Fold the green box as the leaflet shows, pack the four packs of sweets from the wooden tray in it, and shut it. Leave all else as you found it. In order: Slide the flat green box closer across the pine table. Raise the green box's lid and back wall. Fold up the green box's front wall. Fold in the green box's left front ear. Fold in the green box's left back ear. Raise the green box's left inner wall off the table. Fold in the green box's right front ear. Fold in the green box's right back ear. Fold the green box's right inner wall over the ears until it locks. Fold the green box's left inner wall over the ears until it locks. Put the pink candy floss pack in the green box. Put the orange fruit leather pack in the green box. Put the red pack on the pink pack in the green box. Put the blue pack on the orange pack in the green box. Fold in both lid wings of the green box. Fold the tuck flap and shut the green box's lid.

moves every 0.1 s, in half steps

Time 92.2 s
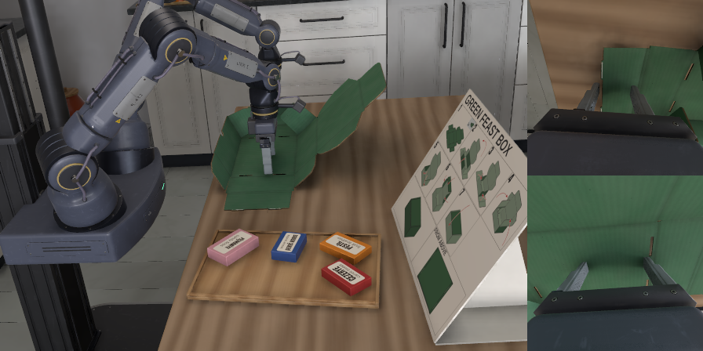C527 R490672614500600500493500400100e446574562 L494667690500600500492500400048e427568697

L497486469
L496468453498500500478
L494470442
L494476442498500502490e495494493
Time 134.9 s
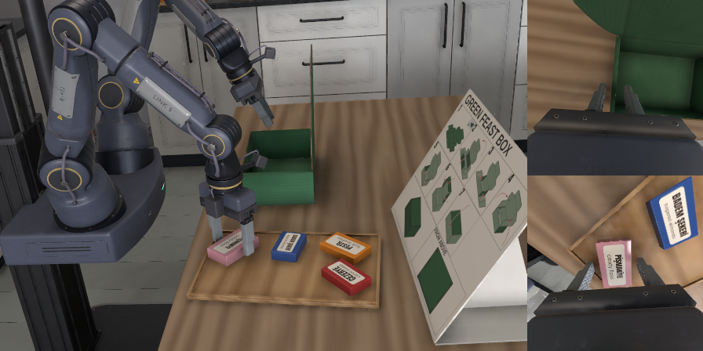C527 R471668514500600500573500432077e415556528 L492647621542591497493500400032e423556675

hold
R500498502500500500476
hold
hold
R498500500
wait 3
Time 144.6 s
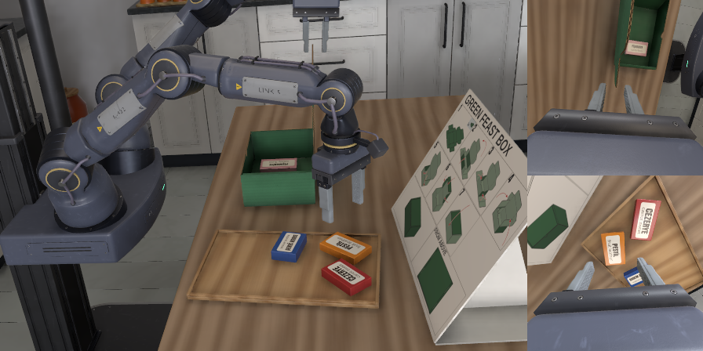C527 R525648506500600500429500430077e452583535 L523607632492596475400493505032e457579667

hold
hold
hold
R500512502
R500528502
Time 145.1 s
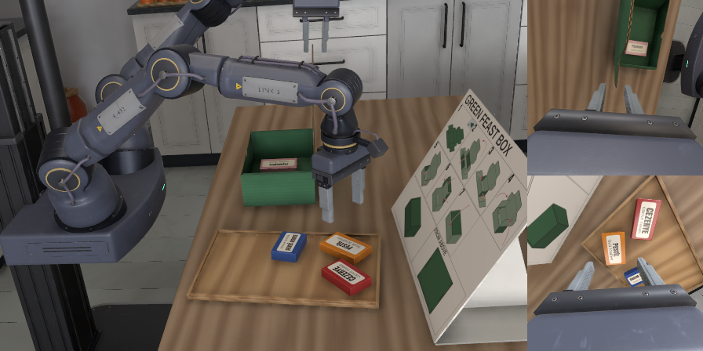C527 R525649507500600500429500430077e452583536 L523607632492596475400493505032e457579667

R500550500
R502564500
R500566502
R498552502e515520507
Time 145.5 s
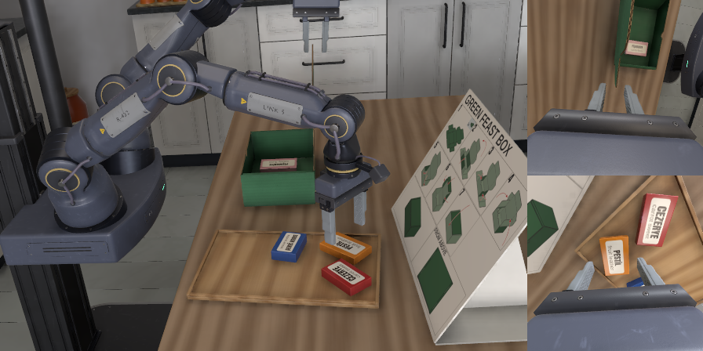C527 R526662507500600500429500430077e455586536 L523607632492596475400493505032e457579667

R498534500
R498520500
R498508500
hold
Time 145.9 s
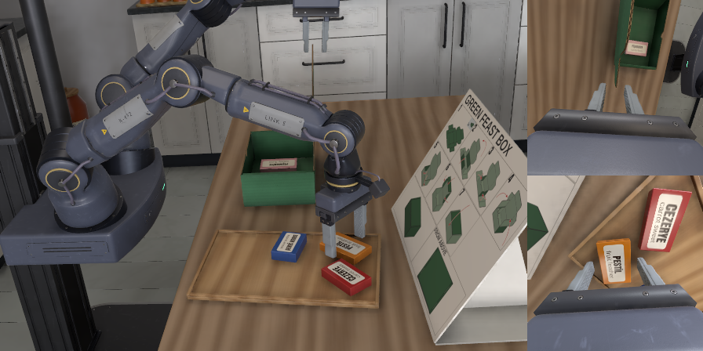C527 R526667507500600500429500430077e456588537 L523607632492596475400493505032e457580667

hold
R498498500500500500475
hold
hold
R498498502
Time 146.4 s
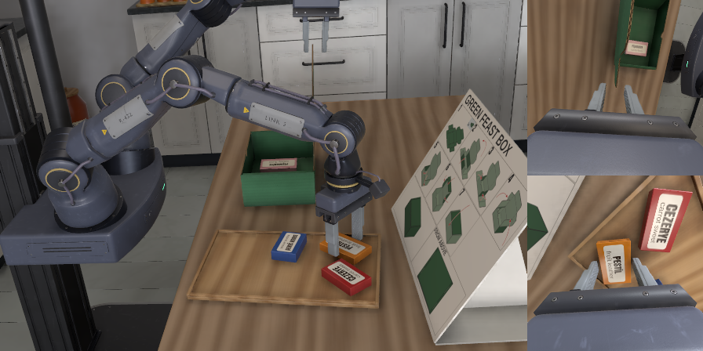C527 R526667507500600500429500430055e456588537 L523607632492596475400493505032e457580667

hold
hold
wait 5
L495500503
hold
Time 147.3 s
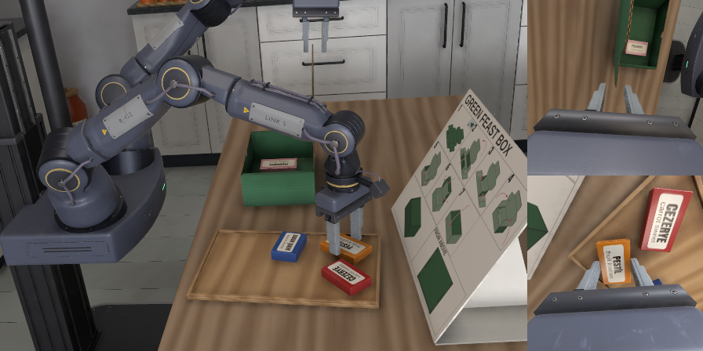C527 R526667507500600500429500430054e456588537 L523607632492596475400493505032e457579668

L498498502
hold
R498494500
R498480500
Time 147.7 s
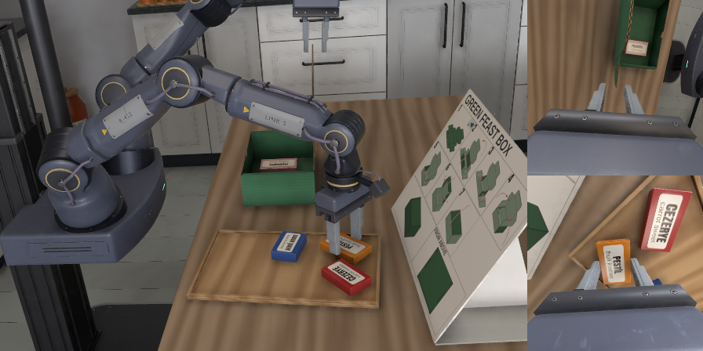C527 R526667507500600500429500430054e456588537 L523607632492596475400493505032e457579668

R496464501
R483446505498494500500
R463432512500486500500
R431436522500476500500
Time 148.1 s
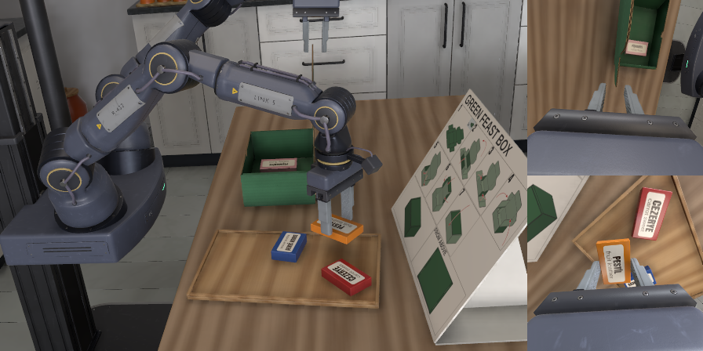C527 R521655508500600500434500425054e451581538 L523607632492596475400493505032e457579668

R401448529500466500500
R390456535500460500500
R393462540500460500500
R413470553500464502500
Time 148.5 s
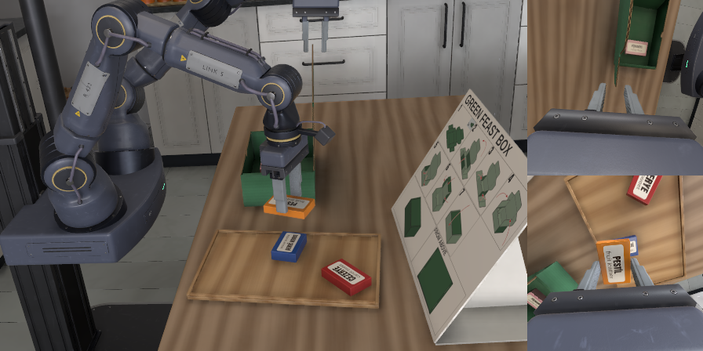C527 R498646517501600500458500409054e430561540 L523607632492596475400493505032e457580667

R433476569500468502500
R460484588500476502500
R479492602500480502500
R495498617500484500500e496492542
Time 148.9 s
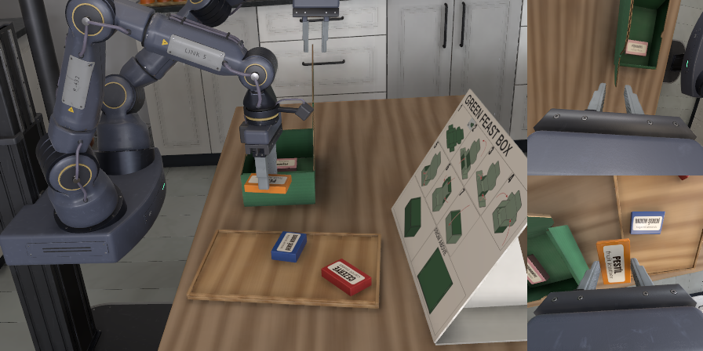C527 R491643537500600500476500403054e418555543 L523607632492596475400493505032e458580667

R505500621500486500500
R507502627502486500500
R507504627502486500500
R508502621500488500500
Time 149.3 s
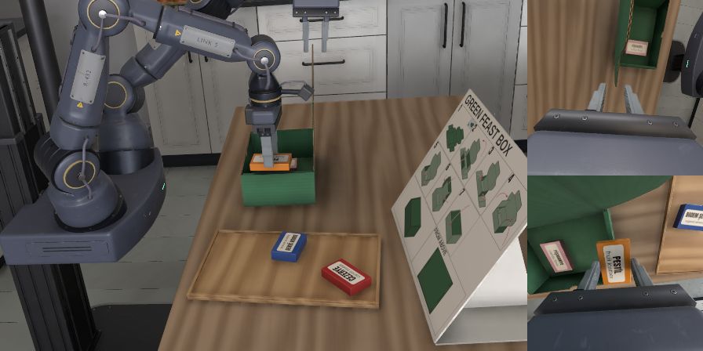C527 R493644564500600500486500401054e420555553 L523607632492596475400493505032e457579668

R508502613500488500500
R506500580502492500500
R503500549502494500500
R500500522
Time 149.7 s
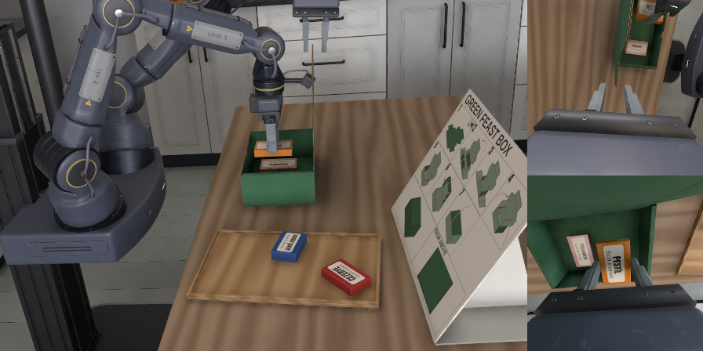C527 R494645580500600500492500400054e423557561 L523607632492596475400493505032e457579668

hold
R498498500
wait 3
R496498497
hold
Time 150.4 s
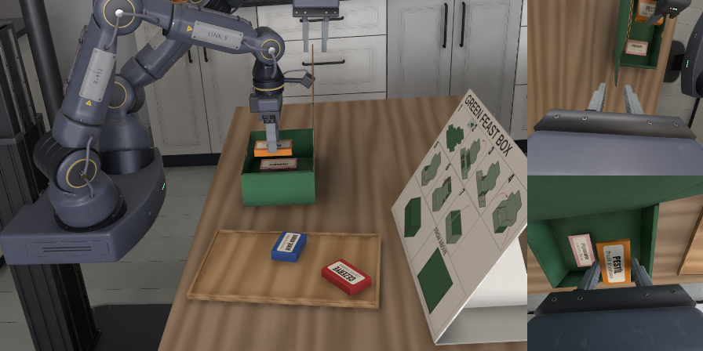C527 R494645580500600500492500400054e423557562 L523607632492596475400493505032e457579668

R498498498
hold
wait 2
R498512500
R498532498
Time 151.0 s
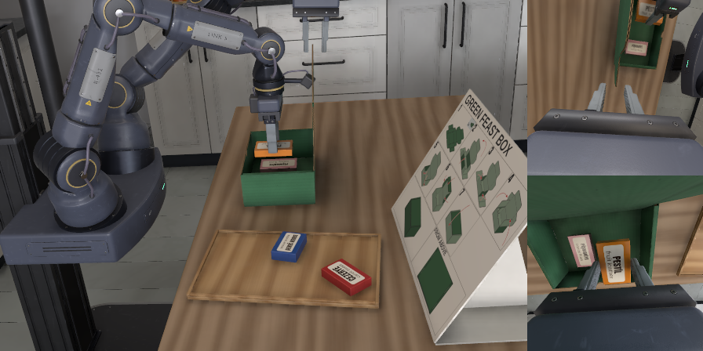C527 R494646580500600500492500400054e424557562 L523607632492596475400493505032e457579668

R498558498500498500500
R498580498
R500582498
R500568498500498498500
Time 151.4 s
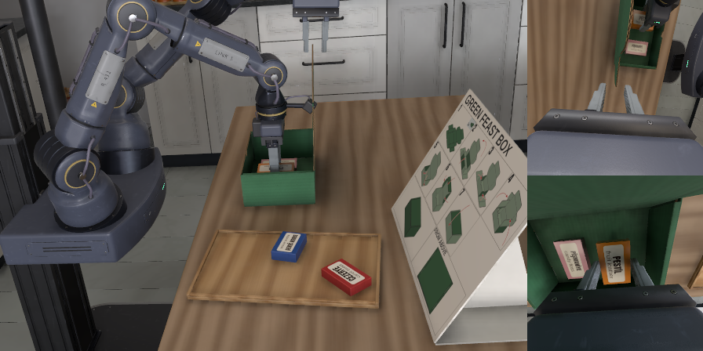C527 R494661580499600500493500400054e430561564 L523607632492596475400493505032e457579668

R498544498
R498520500500500500515
R498508500
hold
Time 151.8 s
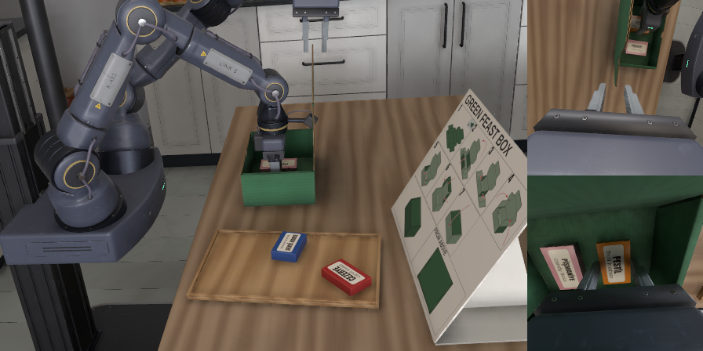C527 R494668580500600500493500400054e433563565 L523607632492596475400493505032e457579668

hold
hold
hold
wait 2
R498484498e493496505
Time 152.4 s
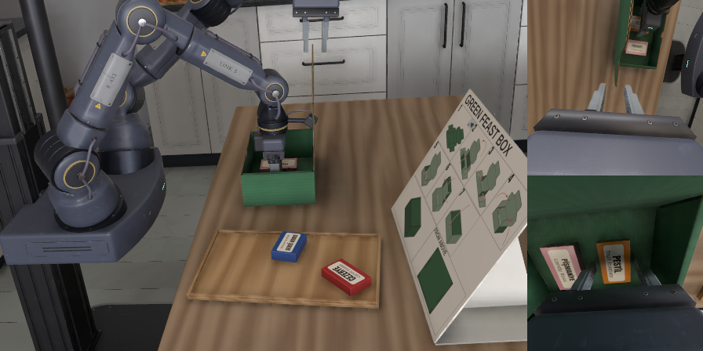C527 R494668580500600500493500400069e433563565 L523607632492596475400493505032e457579668

R498464498
R498434498
R497414493500502498500
R495418473500508498500
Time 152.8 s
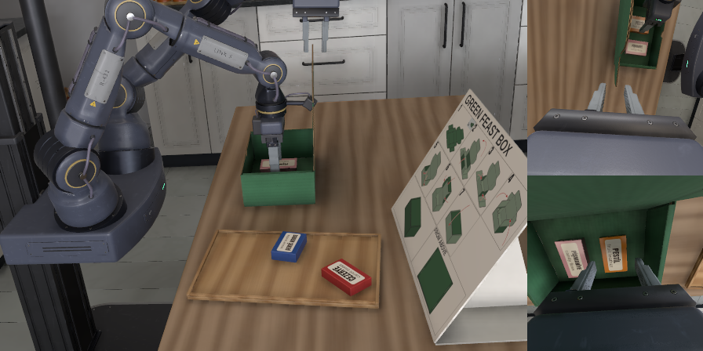C527 R494655579500600500493500400069e427559563 L523607632492596475400493505032e457579668

R495436448500514500500
R495460418500522502500
R493480393500528502503
R499492382500530500500
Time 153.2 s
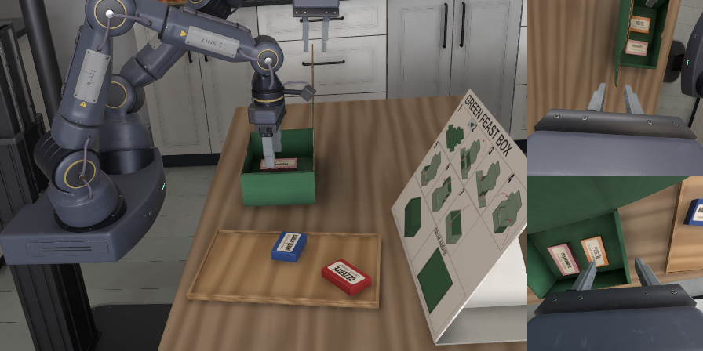C527 R493646562500600500477500403069e422555555 L523607632492596475400493505032e457579668

R507498381500532500500
R519500382498532500500
R531502386498530500500
R540502389500528500500
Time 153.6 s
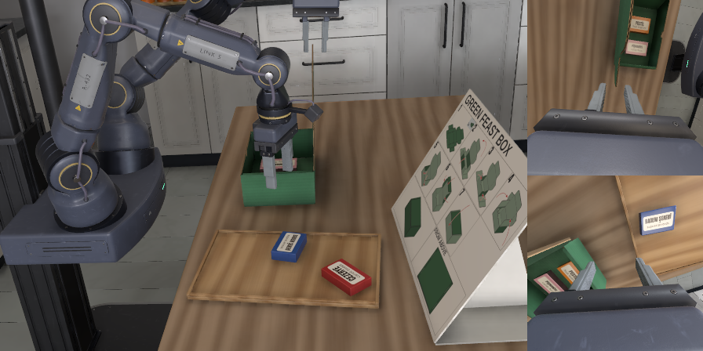C527 R498646537500600500455500411072e425557547 L523607632492596475400493505032e457579668

R547504389500530500500
R548504391500528500500e561546477
R549504389498528498500
R549504389498528498500
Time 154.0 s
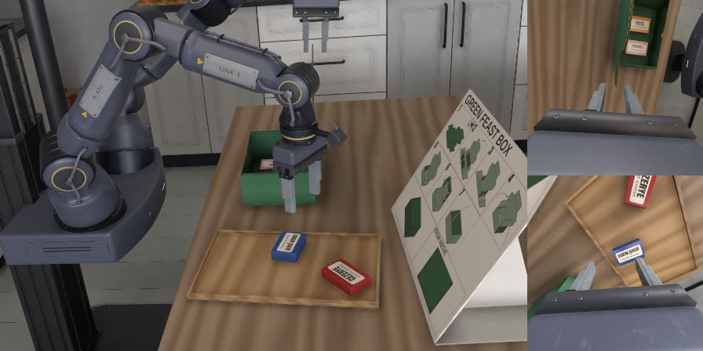C527 R509647512500600500437500422072e438567541 L523607632492596475400493505032e457579668

R548504391500530500500
R547502397500528500500
R544502404498524498500
R531502430498518498500
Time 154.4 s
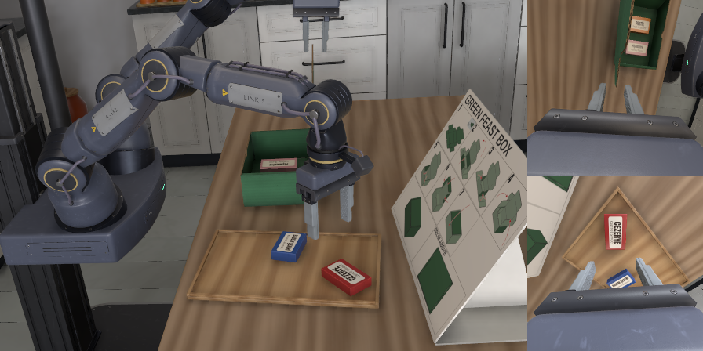C527 R519648489499600500422500437072e451584528 L523607632492596475400493505032e457579668

R518500457498512498500
R508496481
hold
R500498502500500500500
